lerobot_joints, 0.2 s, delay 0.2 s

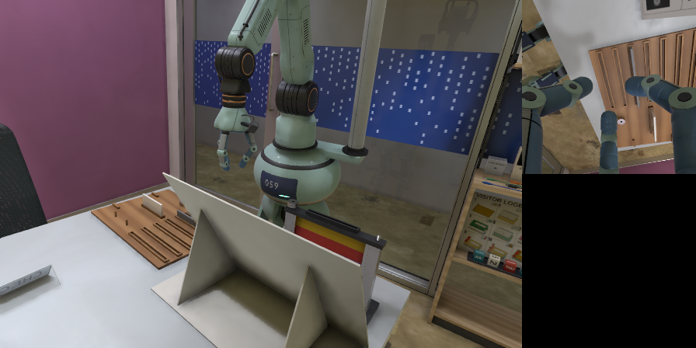R joints 1 7 128 1 38 51, 346 -2 228, 0 0 -100, 61 -79 -1, 37, tips 0 -27 146, 23 13 146, -23 13 147. Torso joints 282. Base. Camera 994 461 491, -82 -47 -34, -52 85 7
{"j1.pos": 0.6, "j2.pos": 6.9, "j3.pos": 128.1, "j4.pos": 0.5, "j5.pos": 37.7, "j6.pos": 51.4, "grip.pos": 26, "thumb_x.pos": 0.0, "thumb_y.pos": -26.7, "thumb_z.pos": 146.1, "index_x.pos": 23.1, "index_y.pos": 13.3, "index_z.pos": 146.3, "middle_x.pos": -23.3, "middle_y.pos": 13.4, "middle_z.pos": 146.6, "t1.pos": 281.5, "forward.pos": 0.0, "left.pos": 0.0, "turn_left.pos": 0.0}

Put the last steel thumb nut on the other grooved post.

{"j1.pos": 15.0, "j2.pos": 11.8, "j3.pos": 131.2, "j4.pos": 3.0, "j5.pos": 30.2, "j6.pos": 20.8, "grip.pos": 26, "thumb_x.pos": 0.0, "thumb_y.pos": -25.9, "thumb_z.pos": 146.1, "index_x.pos": 22.9, "index_y.pos": 13.3, "index_z.pos": 146.3, "middle_x.pos": -23.4, "middle_y.pos": 13.4, "middle_z.pos": 146.6, "t1.pos": 281.5, "forward.pos": 0.0, "left.pos": 0.0, "turn_left.pos": 0.0}
